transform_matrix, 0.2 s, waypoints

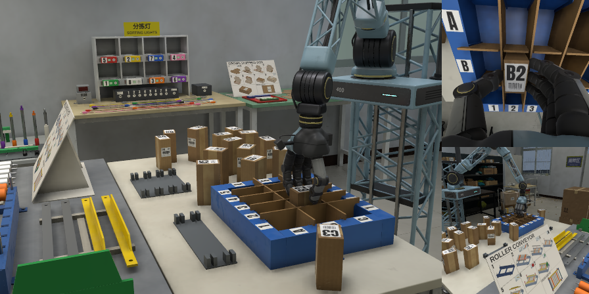R 674 238 124, 1 -2 -100, -30 -95 1, 45, tips 0 -35 176, 30 33 179, 0 33 178, -30 33 178. Camera 1575 1032 548, -59 -77 -25, -79 61 -2
matrix: 0.954 -0.301 0.011 0.674 -0.301 -0.954 -0.017 0.238 0.016 0.013 -1.000 0.124; gripper: 0.045; thumb: 0.000 -0.035 0.176; index: 0.030 0.033 0.179; middle: 0.000 0.033 0.178; ring: -0.030 0.033 0.178

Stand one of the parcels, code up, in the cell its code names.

gripper: 0.050; thumb: 0.000 -0.037 0.176; index: 0.030 0.035 0.179; middle: 0.000 0.035 0.178; ring: -0.030 0.035 0.178
